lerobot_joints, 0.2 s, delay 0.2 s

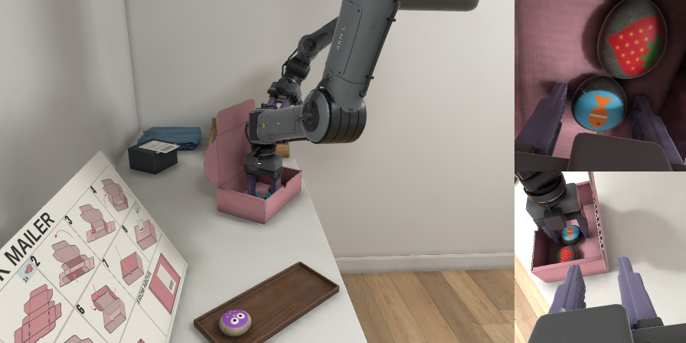R joints 48 60 -87 91 -29 29 30, 420 -201 192, 6 82 -57, 100 -7 0, 35. L joints 8 1 -40 72 -26 -76 -29, 355 -1 18, 0 0 -100, -100 7 0, 64. Torso joints 727. Base. Camera -82 937 535, 40 -83 -39, -90 -44 1
{"right_j1.pos": 47.7, "right_j2.pos": 60.4, "right_j3.pos": -86.8, "right_j4.pos": 91.4, "right_j5.pos": -29.1, "right_j6.pos": 29.0, "right_j7.pos": 30.3, "right_grip.pos": 37, "left_j1.pos": 8.0, "left_j2.pos": 1.1, "left_j3.pos": -40.1, "left_j4.pos": 71.9, "left_j5.pos": -25.9, "left_j6.pos": -76.2, "left_j7.pos": -29.3, "left_grip.pos": 68, "t1.pos": 727.3, "forward.pos": 0.0, "left.pos": 0.0, "turn_left.pos": 0.0}

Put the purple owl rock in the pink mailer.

{"right_j1.pos": 47.7, "right_j2.pos": 60.5, "right_j3.pos": -86.8, "right_j4.pos": 91.4, "right_j5.pos": -29.1, "right_j6.pos": 29.0, "right_j7.pos": 30.3, "right_grip.pos": 37, "left_j1.pos": 5.4, "left_j2.pos": 0.4, "left_j3.pos": -36.4, "left_j4.pos": 79.3, "left_j5.pos": -28.9, "left_j6.pos": -82.6, "left_j7.pos": -29.3, "left_grip.pos": 69, "t1.pos": 727.4, "forward.pos": 0.0, "left.pos": 0.0, "turn_left.pos": 0.0}
